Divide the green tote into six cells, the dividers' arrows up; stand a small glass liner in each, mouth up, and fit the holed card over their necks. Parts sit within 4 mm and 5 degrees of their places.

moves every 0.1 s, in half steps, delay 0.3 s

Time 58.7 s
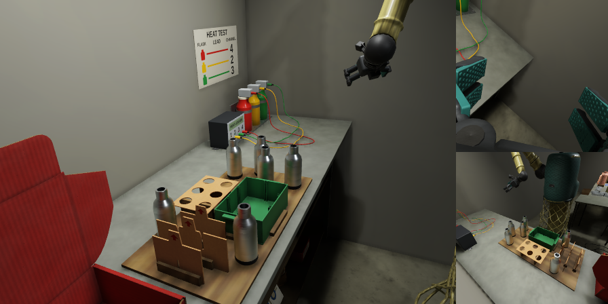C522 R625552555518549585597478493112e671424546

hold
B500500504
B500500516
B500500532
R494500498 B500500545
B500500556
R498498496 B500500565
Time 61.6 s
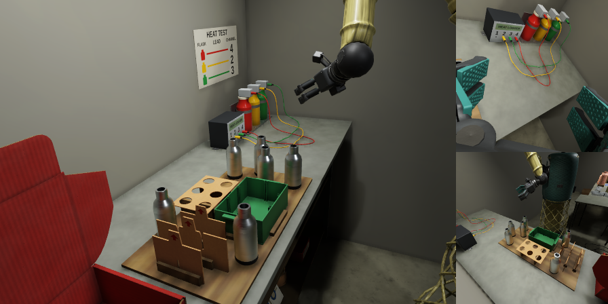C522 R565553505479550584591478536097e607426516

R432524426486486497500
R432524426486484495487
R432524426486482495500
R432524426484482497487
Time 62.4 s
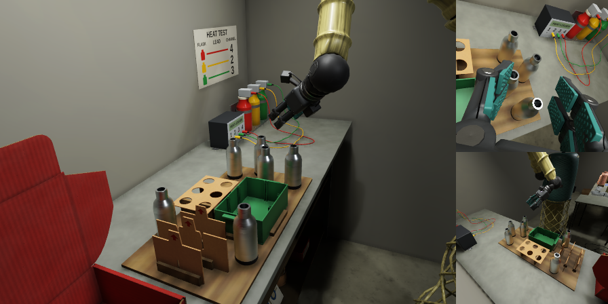C522 R535564473467564569580480556052e589437503

R432522426486482497500
R432522426486482497500
R434524427484482495500
R434524427484482495500
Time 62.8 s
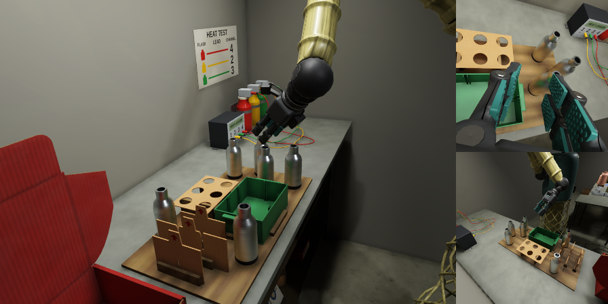C522 R520569456462572558572484567040e581444498

R432522426484484497500
R432522424484484497500
R432524424484482497500
R432524426484482497500
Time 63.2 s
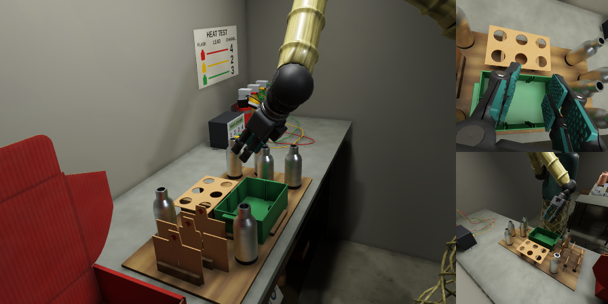C522 R506574440459579545563489577040e574452494

R434522427486484497500
R434524427488486497500
R434528427490488499500
R437530433494492500500
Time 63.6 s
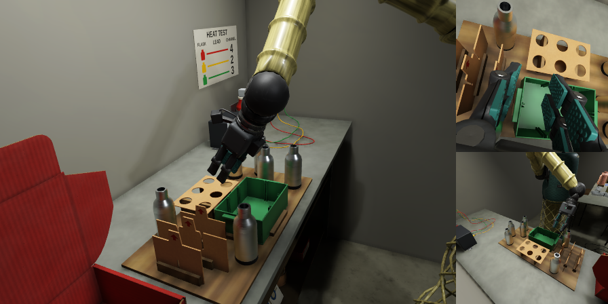C522 R490580424458585531553495585040e566463488

R454528448496496502500
R470526468
R485514487
hold
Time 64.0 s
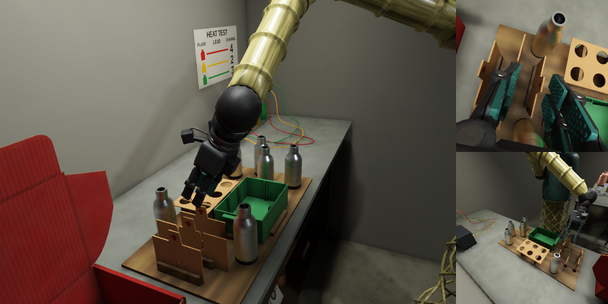C522 R477586408458588524547499588040e560474478

hold
R502498500500498500500
hold
hold
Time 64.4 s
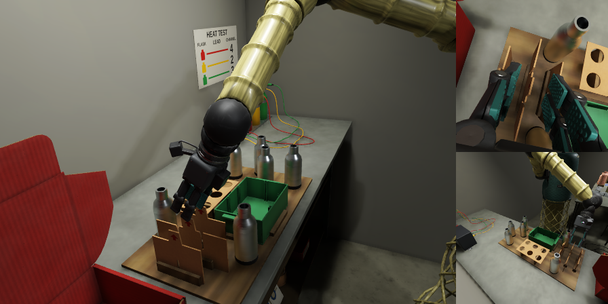C522 R474589406457587523547500588040e559476476

R500516504500500500490
R500534506498500500482
R500546504
R500550502
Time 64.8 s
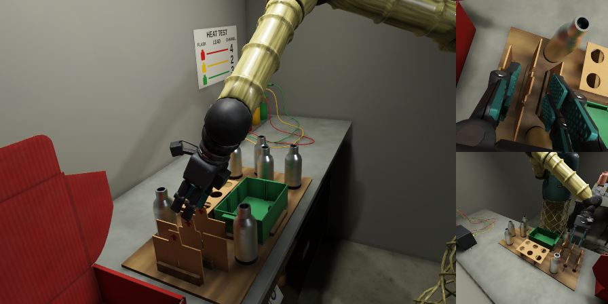C522 R474589406457587523546500589040e559477476

R502548498498500502500
R500536498
R502524500500500500500
R502514500
